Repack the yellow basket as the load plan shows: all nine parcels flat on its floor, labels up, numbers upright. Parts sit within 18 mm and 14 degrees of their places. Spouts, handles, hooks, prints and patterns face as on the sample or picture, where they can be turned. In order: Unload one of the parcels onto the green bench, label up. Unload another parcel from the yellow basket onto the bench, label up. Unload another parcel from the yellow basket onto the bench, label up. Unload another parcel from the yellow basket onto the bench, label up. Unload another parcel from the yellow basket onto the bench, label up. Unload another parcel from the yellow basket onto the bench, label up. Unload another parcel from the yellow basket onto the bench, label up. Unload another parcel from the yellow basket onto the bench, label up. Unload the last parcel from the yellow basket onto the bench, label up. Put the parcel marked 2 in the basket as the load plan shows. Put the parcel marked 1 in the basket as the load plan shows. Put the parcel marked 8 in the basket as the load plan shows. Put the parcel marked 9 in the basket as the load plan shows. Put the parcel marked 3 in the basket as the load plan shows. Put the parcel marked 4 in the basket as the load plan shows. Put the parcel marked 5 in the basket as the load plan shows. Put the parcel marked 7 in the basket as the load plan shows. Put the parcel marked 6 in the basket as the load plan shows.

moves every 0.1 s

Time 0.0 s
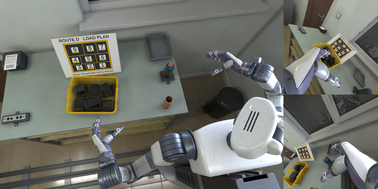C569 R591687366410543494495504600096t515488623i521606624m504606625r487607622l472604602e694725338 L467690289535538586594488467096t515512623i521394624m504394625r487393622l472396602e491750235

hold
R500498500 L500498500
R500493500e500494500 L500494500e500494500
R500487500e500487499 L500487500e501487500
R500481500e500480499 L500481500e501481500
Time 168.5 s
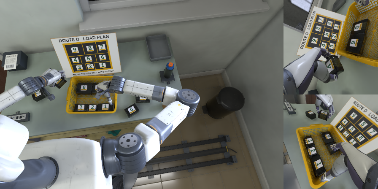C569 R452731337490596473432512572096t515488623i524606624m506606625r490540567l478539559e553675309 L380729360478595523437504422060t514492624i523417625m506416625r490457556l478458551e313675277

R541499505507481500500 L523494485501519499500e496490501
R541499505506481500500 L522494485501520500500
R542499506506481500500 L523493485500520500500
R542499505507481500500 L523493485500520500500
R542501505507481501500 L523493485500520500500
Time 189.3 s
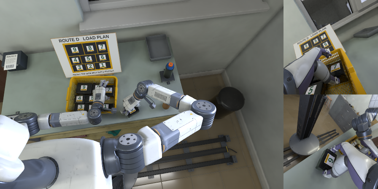C569 R488753324500600500415500447075t515503625i523594628m506592625r490541557l479540553e565670295 L449747354515582555511554417085t515503624i524403626m506403626r490460566l478461560e363708291

R500499500r500501499l500501498 L500500509
R500498500 L500500510
R500496500 L500499510
R500493500r499502499 L500498508
R500487500 L500489502
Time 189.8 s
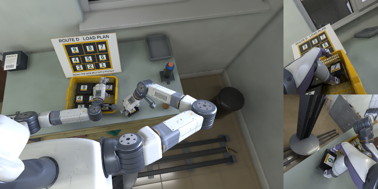C569 R488751324500600500415500447075t515503625i523594628m506592625r490542556l478541551e565670295 L449746359515582555511554417085t515503624i524403626m506403626r490460566l478461560e364707293

R499478500 L499478496e496494505
R497465501 L498464494e493490508
R494455503500502500500 L496454494499501501500e490487510
R486455507500506500500 L483456494498504504500e476482509
R475460512499509500500 L468465494496507506500e460476506
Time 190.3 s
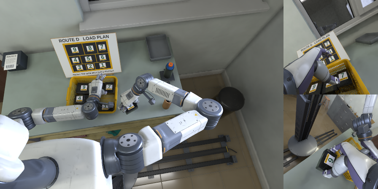C569 R485733325500600500413500450075t515503625i523594628m506592625r490543556l478541551e567663295 L446728356515583554508553416085t515503624i524403626m506403626r490460566l478461560e358701297

R463472517499513500500 L455475495495510508500e448471500
R454484521500516500500 L449483496494512509500e442466494
R451493522500518500500e477512530 L448487496494512509500e442463488
R451496523500519500500e474512531 L449487495494512509500e445459483
R452498523500519500500e471513530 L449487494495512509500e449458477
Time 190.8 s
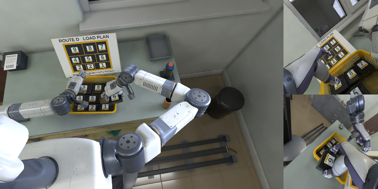C569 R462725335501600499403500477075t515503625i523594628m506592625r490543556l478541551e557668308 L421719353511590542483544412085t515503624i524403626m506403626r490460566l478461560e329684292

R454502522501518500500e470514527 L448488495495511509500e452457473
R465514516501513500500e476514518 L448488495496511509500e457458469
R480526510501509500500 L449488495497511509500e462459465
R494530504 L450487494498511509500e467459462
R501525500 L450487494498511509500
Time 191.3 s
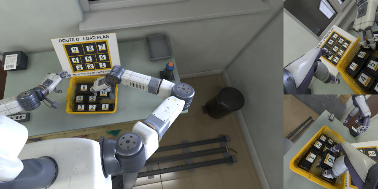C569 R447731343501600499400501498075t515503625i523594628m506592625r490543556l478541551e546675316 L395713350504593535460534415085t515503624i524403626m506403626r490460566l478461560e307661275

R503515499500500501500 L450487494498511509500
L448488494499511509500
L450489494499510508500
L453489495499510508500
L462491496500508507500
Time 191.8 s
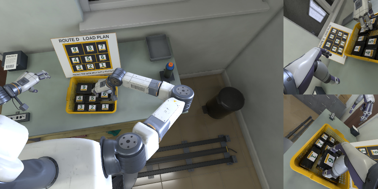C569 R447737342500600499400500498075t515503625i523594628m506592625r490543556l478541551e546677315 L367706346495594533438523425085t515503624i524403626m506403626r490460566l478461560e299647253

L473494497500506505500
L486497498
hold
hold
hold
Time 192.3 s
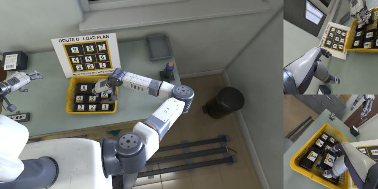C569 R448737342500600499400500498075t515503625i523594628m506592625r490543556l478541551e546677315 L359704345493594534434521428085t515503624i524403626m506403626r490460566l478461560e298645248

R500508500
R499517500
R499521499500501500500
R499520500
R499520500
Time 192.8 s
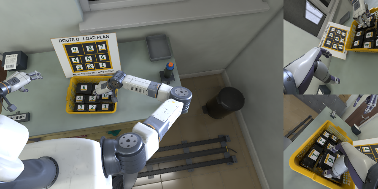C569 R447744342500600499400500499075t515503625i523594628m506592625r490543556l478541551e545680314 L359704345493594534434521428085t515503624i524403626m506403626r490460566l478461560e298645248

R499519500
R498516500
R498513500
R498507500
R500502500
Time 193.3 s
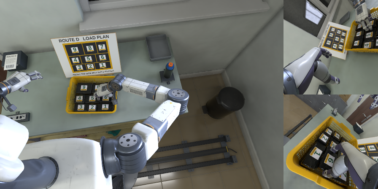C569 R446752342500600500400500499075t515503625i523594628m506592625r490543556l478541551e543684314 L359704345493594534434521428085t515503624i524403626m506403626r490460566l478461560e298645248

R501501500500500500500t502527499i500497501
hold
hold
Rt500525499i500495501m499483499
Rt500520499i500496500m499486499
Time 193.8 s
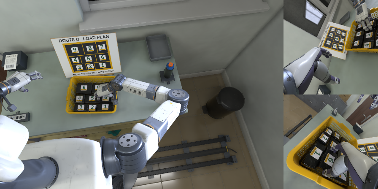C569 R446752342499600500400499499075t516504625i523596627m506593625r490543556l478541551e543684314 L359704345493594534434521428085t515503624i524403626m506403626r490460566l478461560e298645248

R500500500t500507500i500498500m500495500
R500499500t500499500i500501500m501501500
Rt500497500i500502500m501503500
Rm500502500
hold
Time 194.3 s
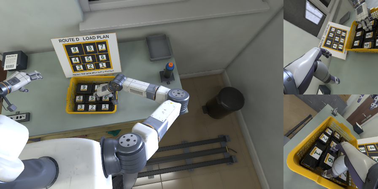C569 R447752342500600500400500499081t516501625i523597627m506596625r490543556l478541551e543683314 L359704345493594534434521428085t515503624i524403626m506403626r490460566l478461560e298645248

R500498500
R500491500t499496500i500502499m500503500r500498504l500500503
R500482500t499495500r500499504l500499503
R499469500i501504498r500498507l501498506
R500460500t500498500r500500504l500499503
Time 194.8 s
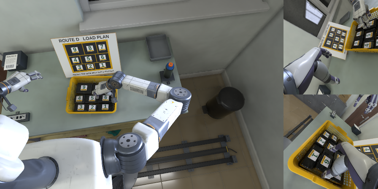C569 R446742342500600500400500499087t515496625i524596627m506599625r490541562l478540556e545681314 L359704345493594534434521428085t515503624i524403626m506403626r490460566l478461560e298645248

R502456503503503502500r500500503
R505457507507507504500r500500502l500500502
R507465509510510505500i500505498r500500502
R507474510511511506500r500500502e517488489
R508479512511513505500i500505498l501500501
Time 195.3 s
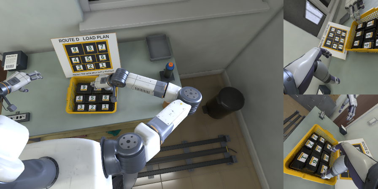C569 R449723347493599515401491513088t516495625i524597627m506599625r490541565l478540558e552673311 L359704345493594534434521428085t515503624i524403626m506403626r490460566l478461560e298645248

R508478513510514504500r500499501l501500501
R508476514509515504500
R508475515508516503500r500499501l500500501
R508475516507516501500
R508475516505516500500
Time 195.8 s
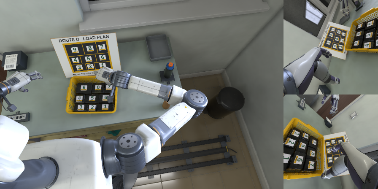C569 R454710356495595531409483538088t516495625i524597627m506599625r490540566l478539559e557671307 L359704345493594534434521428085t515503624i524403626m506403626r490460566l478461560e298645248

R507479514503514499500
R505485510502510499500
R502492506
R500497502501502500500
hold
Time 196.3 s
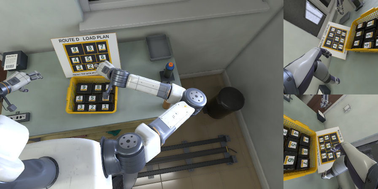C569 R455705360500594535415482549088t516495625i524597627m506599625r490540566l478539559e556671309 L359704345493594534434521428085t515503624i524403626m506403626r490460566l478461560e298645248

R500500499
hold
hold
hold
hold
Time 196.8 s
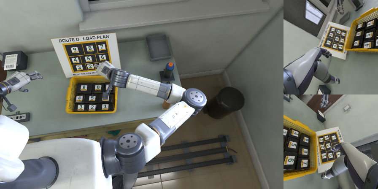C569 R455705359500594535415482549088t516495625i524598627m506599625r490540566l478539559e556671309 L359704345493594534434521428085t515503624i524403626m506403626r490460566l478461560e298645248

hold
hold
hold
hold
hold
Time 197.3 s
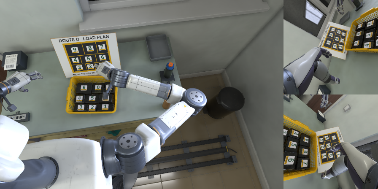C569 R455705359500594535415482549088t516495625i524598627m506599625r490540566l478539559e556671309 L359704345493594534434521428085t515503624i524403626m506403626r490460566l478461560e298645248

done
